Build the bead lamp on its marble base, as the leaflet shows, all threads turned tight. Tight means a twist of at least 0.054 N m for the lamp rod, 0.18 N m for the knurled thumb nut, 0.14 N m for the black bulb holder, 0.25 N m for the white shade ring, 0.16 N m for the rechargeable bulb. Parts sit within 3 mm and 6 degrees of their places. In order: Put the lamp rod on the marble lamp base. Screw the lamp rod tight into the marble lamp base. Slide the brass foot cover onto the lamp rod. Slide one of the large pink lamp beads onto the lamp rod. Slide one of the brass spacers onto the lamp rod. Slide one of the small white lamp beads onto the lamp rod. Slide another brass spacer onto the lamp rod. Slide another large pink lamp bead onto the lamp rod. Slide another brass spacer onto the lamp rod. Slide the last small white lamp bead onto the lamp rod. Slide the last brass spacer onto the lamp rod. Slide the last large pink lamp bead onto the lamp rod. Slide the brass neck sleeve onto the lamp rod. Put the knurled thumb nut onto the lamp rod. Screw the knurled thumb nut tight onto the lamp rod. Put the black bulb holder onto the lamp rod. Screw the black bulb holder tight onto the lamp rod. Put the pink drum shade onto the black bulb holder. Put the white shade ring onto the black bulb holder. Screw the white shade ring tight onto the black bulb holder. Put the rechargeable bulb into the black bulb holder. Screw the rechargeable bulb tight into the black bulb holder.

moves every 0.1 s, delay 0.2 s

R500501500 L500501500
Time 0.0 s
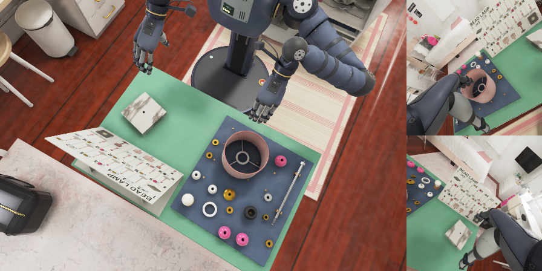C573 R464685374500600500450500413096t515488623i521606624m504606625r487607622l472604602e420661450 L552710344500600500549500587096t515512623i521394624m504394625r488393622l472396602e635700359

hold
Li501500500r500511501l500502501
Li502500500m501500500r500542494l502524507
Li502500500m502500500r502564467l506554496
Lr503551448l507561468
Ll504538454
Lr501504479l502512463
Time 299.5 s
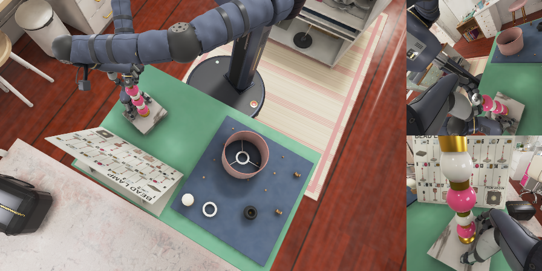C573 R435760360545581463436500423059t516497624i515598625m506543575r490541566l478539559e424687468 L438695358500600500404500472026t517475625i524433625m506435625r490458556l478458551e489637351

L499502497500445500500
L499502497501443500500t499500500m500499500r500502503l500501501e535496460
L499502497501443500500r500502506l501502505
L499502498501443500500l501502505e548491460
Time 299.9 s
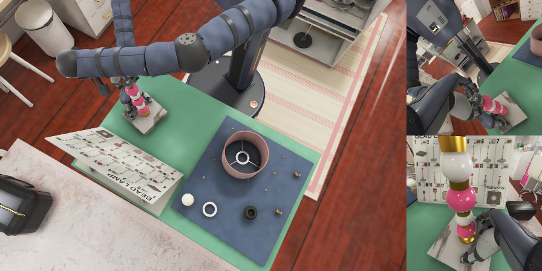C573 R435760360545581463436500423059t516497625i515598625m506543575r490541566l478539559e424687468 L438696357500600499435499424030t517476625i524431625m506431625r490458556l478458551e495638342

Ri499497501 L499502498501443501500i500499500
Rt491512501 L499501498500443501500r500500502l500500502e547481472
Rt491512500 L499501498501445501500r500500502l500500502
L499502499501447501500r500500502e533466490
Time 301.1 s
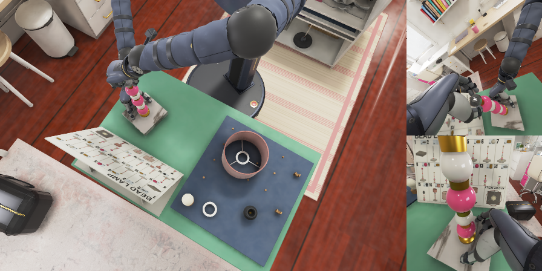C573 R435760360545581463436500423059t516496624i515597625m506543575r490541566l478539559e424687468 L438695357500600500597500476031t515476624i524430625m506431625r490460566l479461559e521599335

L498502498501486500500e499495505
L499503499500486499500
L498503499500485499500e503506493
L499504499500474500500e504518484
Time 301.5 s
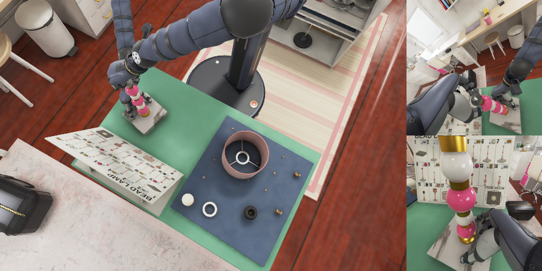C573 R435760360545581463436500423059t516496624i515598625m506543575r490541566l478539559e424687468 L438695357500600500600500493031t515476624i524430625m506431625r490460566l479461559e520596338

L499503498500461500500e496517491
L498502498500452501500e485519497
Rt491512501 L497502499500447500500e475519505
Ri498496501 L497503499500445500500
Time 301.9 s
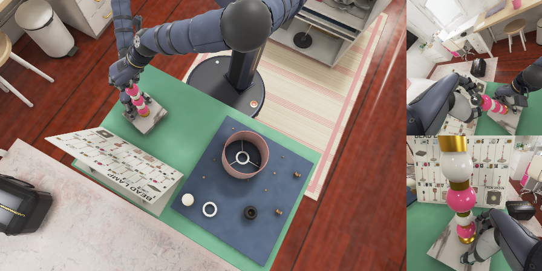C573 R435760360545581463436500423059t516496624i515597625m506543575r490541566l478539559e424687468 L439696357500600500595500531031t515476624i524430625m506431625r490460566l479461559e520602334

L498503499500444499500e465522517
L498503500500443499500e467540509
L500504499501443499500
Rt491511500 L500504498501443499500
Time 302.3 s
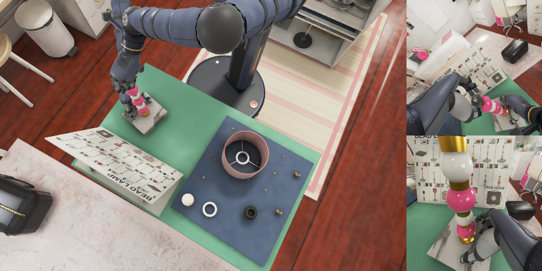C573 R435760360545581463436500423059t516497625i515597625m506543575r490541566l478539559e424687468 L438695357499600500544501590031t515476624i524430625m506431625r490460566l479461559e508610338

L499503500500444499500e473514526
Rt491511500 L499503501500444499500
L498503499501444499500e480514522
L499503498501456499500e486506518
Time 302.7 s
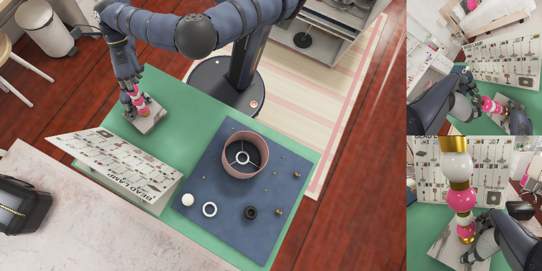C573 R435760360545581463436500423059t516496625i515597626m506543575r490541566l478539559e424687468 L438695357499600500462500593031t515477624i524430625m506431625r490460566l479461559e495623345

L499502498500479499500
Ri499497500 L499502499500495500500
hold
L498503498
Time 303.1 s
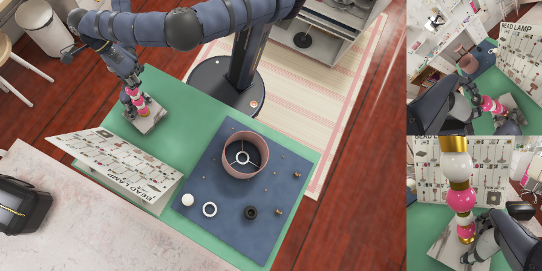C573 R435760360545581463436500423059t516496624i515597626m506543575r490541566l478539559e424687468 L438695357500600499416501554031t515477624i524430625m506431625r490460566l479461559e489627352

Lt500496500i499505500m500505500
hold
Rt491512501 L498502498500501500500i500506500m500505500
Lt500501500i500501500m500501500
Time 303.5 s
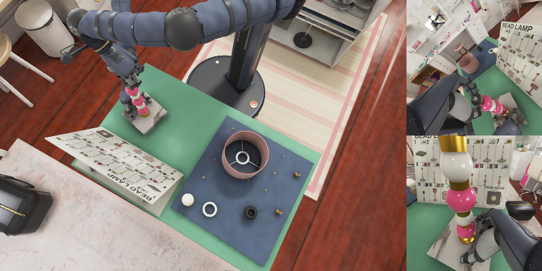C573 R435760360545581463436500423059t516496624i515597625m506543575r490541566l478539559e424687468 L438695357500600499416500555027t515475624i524432626m506433625r490460566l479461559e489627352

L499503498501501500500t501487497i499507498m500507497r500500499l500500499
L498503498501501500500t503473491i498513495m499513494r500500497l500500497
L498502498500501500500t504464486i498517494m499517492
L498502498500501500500t504466486r500500497
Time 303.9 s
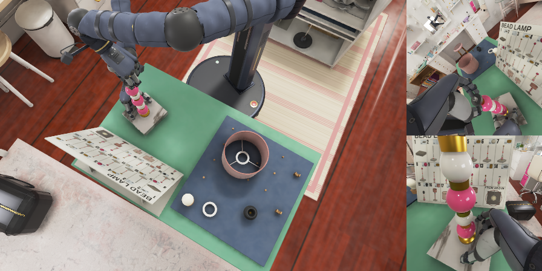C573 R435760360545581463436500423059t516496625i515597625m506543575r490541566l478539559e424687468 L438696357500600500417500556024t515474624i524435625m506435625r490460566l479461559e489627352

Rt491511500 L498502498500513500500t505466486i497518494m500517493r500500497l501499498
L498502497500535500500l501499498
Ri498497501 L499502497500551500500r500500497l500499498e516475487
L498502497500556500500
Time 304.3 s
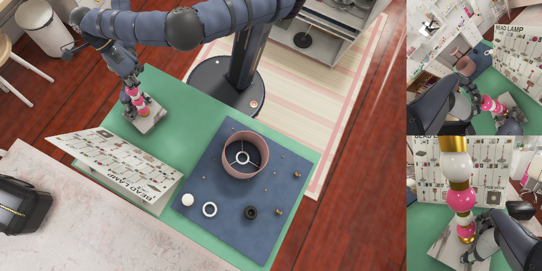C573 R435760360545581463436500423059t516497625i515598625m506543575r490541566l478539559e424687468 L438696357500600500433500574021t515472624i524435625m507435625r491460561l479460555e491624350

Rt491510500 L498502497500556500500m498517492r500500497l500500498
L498502498500556500500e531492469
Rt491510500 L498502498500556500500r499499498l500499498
Ri499496500 L498502498500556500500
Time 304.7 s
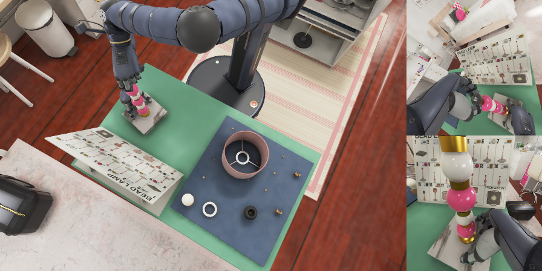C573 R435760360545581463436500423059t516497624i515597626m506543575r490541566l478539559e424687468 L438696357500600500509500600021t516472624i523435625m506436625r491460558l479459553e502617340

Rt491511501 L498502498500556500500e541496470
Rt491512501 L498503499500556500500t503466485i498519493m500515493r500499499l500500499
L498502499500553500500e538501477
Rt491513501 L498502499501548500500
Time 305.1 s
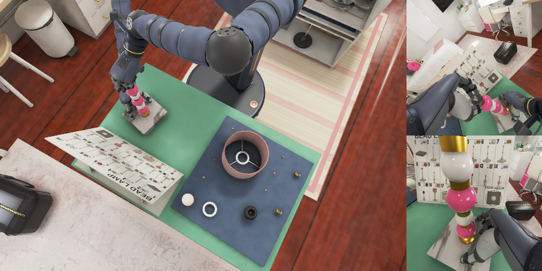C573 R435760360545581463436500423059t516496624i515597625m506543575r490541566l478539559e424687468 L438696357500600500573500568021t516472624i523435625m505437625r490459557l478458552e514617330

L498503499501544500500r500498499
Ri499497501 L498503499501538500500
L498502500500533500500
Rt491512500 L498502500500531500500t504469488i497518494m501514494
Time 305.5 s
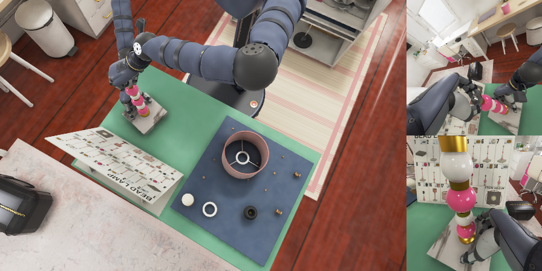C573 R435760360545581463436500423059t516496625i515597625m506543575r490541566l478539559e424687468 L438696357500600500600500506020t515471624i524435625m505437625r490457556l478459551e527618322

L498502499500531500500t503477492i497514496m501510496e507529490
L498502499500533500500t503474490i497515495m501512495e504547489
Rt491511500 L499503499501535500500t504470488i497517494m500513494
L499503499501537500500t502473490i498515495m500512495
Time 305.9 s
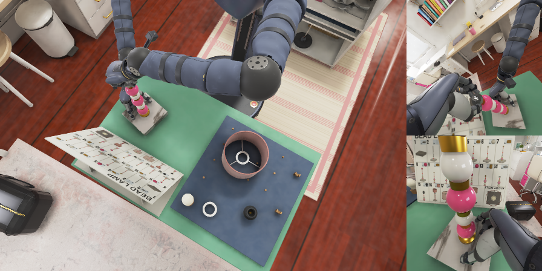C573 R435760360545581463436500423059t516496624i515597626m506543575r490541566l478539559e424687468 L438696357500600499592500461021t515472624i524435626m506436625r490457556l478459551e530624319

L499503500500542499500t502476492i498514496m499511496
Rt491512501 L499503500500548499500
L499503499500553500500t502474491i498515495m500512495e461513519
Rt491513501i498498500 L499503499500556500500t502470488i498517494m500513494
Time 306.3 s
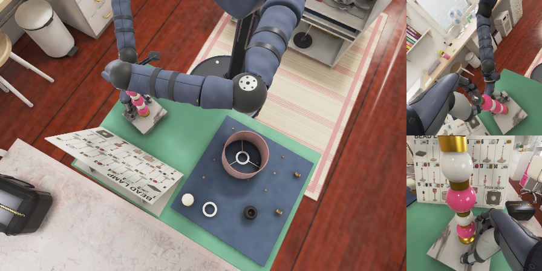C573 R435760360545581463436500423059t516496624i515597626m506543575r490541566l478539559e424688469 L438696357500600500547500412021t515472624i524435626m505436625r490457556l478459551e523643320

L499503499500557500500
L500503499500557499500t502474490i498515495m500511495e451497538
L500503498499556499500t502470489i497516494m500512495
Ri498498500 L500502498499556500500t503467486i497518493m500513494
